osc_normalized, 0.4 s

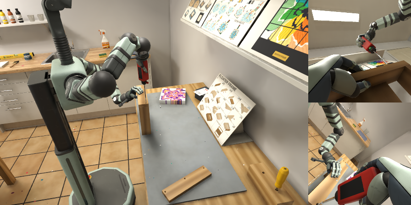R 389 -186 438, 2 15 -99, 27 95 15, 25, tips -17 18 97, 18 51 103, 5 61 105, -12 61 102. L 405 -74 231, 38 -92 -3, -5 1 -100, 12, tips 14 -27 104, 18 -51 105, 5 -52 105, -11 -52 102. Base. Camera 107 -1084 816, 31 79 -53, 92 -40 -7

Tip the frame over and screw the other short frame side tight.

[0.003, -0.001, -0.060, 0.000, 0.000, 0.000, 0.75, 0.000, 0.000, 0.000, 0.000, 0.000, 0.000, 0.000, 0.000, 0.000, 0.000, 0.000, 0.000, 0.000, 0.000, 0.000, 0.000, 0.000, 0.000, 1.00, 0.000, 0.000, 0.000, 0.000, 0.000, 0.000, 0.000, 0.000, 0.000, 0.000, 0.000, 0.000, 0.000, 0.000, 0.000]
